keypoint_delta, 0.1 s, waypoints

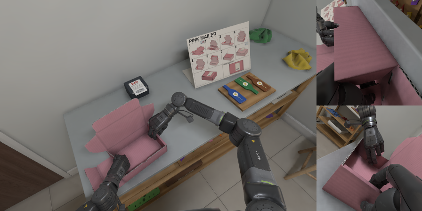R -72 769 410, -29 94 -17, -75 -33 -57, 6, tips 15 34 124, 23 55 124, 6 55 124, -10 44 56, -22 42 51. L -257 783 294, -53 58 62, -76 1 -65, 0, tips 12 -40 123, 25 -54 127, 6 -53 124, -10 -43 56, -22 -42 51. Base. Camera 1561, -6 78 62, 100 8 0

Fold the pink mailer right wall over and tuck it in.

R494506497510501497503499492t500499500i500502500m500502500r500499500l500500500 L501499503501502500502502499t499501500i500500500m500499500r500501500l500500500 B500500500
